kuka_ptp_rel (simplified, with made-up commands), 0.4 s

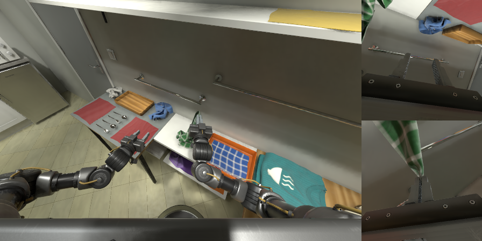R joints 19 10 -64 107 70 -27 0, 580 -100 317, 100 -3 -1, 4 99 12, 3. L joints 33 49 -88 120 47 -42 38, 529 219 235, 91 -24 -34, 26 97 0, 50. Torso joints 915. Base. Head 0 49. Camera 128 0 808, 66 0 -75, 0 -100 0

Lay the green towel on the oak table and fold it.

R: PTP_REL {A1 0.04, A2 -0.42, A3 0.94, A4 2.34, A5 -1.56, A6 2.60, A7 -16.64}
R: GRIP(5.2)
L: PTP_REL {A1 -0.02, A2 -0.06, A3 0.00, A4 -0.05, A5 0.02, A6 0.00, A7 -0.04}
